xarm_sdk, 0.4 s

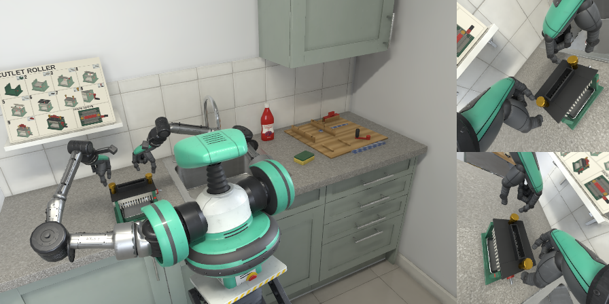R 480 109 1118, 3 0 -100, 79 62 3, 37, tips 15 11 124, 15 82 126, 6 43 73, -10 40 65, -21 39 58. L 497 261 1121, -1 1 -100, -86 50 1, 22, tips 15 -21 124, 15 -73 125, 6 -43 74, -10 -40 66, -22 -39 60. Base. Camera -737 413 1805, 77 -44 -47, -53 -84 -7
right.set_servo_cartesian([479.7, 108.6, 1118.3, 178.5, 1.1, 128.1])
right.set_gripper_position(324)
right.move_thumb(15.1, 11.2, 124.1)
right.move_index(15.2, 82.3, 125.5)
right.move_middle(6.0, 43.4, 73.2)
right.move_ring(-9.7, 40.2, 64.7)
right.move_little(-21.2, 38.8, 57.8)
left.set_servo_cartesian([497.4, 261.3, 1120.7, 179.5, 0.1, -120.3])
left.set_gripper_position(194)
left.move_thumb(15.3, -21.1, 124.2)
left.move_index(14.9, -72.8, 125.5)
left.move_middle(5.9, -43.2, 73.6)
left.move_ring(-10.0, -40.5, 65.9)
left.move_little(-21.7, -39.0, 59.6)
base.move(0.0, 0.0, 0.0)

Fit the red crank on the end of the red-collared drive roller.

right.set_servo_cartesian([443.2, 141.3, 1156.3, 174.5, 5.8, 144.7])
right.set_gripper_position(325)
right.move_thumb(15.2, 11.1, 124.0)
right.move_index(15.1, 82.1, 125.6)
right.move_middle(5.8, 43.6, 73.4)
right.move_ring(-9.7, 40.2, 66.0)
right.move_little(-20.7, 38.6, 59.5)
left.set_servo_cartesian([411.8, 321.4, 1124.9, 180.0, -0.2, -109.1])
left.set_gripper_position(191)
left.move_thumb(15.3, -21.4, 124.2)
left.move_index(14.8, -72.8, 125.4)
left.move_middle(5.8, -43.4, 73.2)
left.move_ring(-10.0, -40.6, 65.7)
left.move_little(-21.4, -38.9, 59.6)
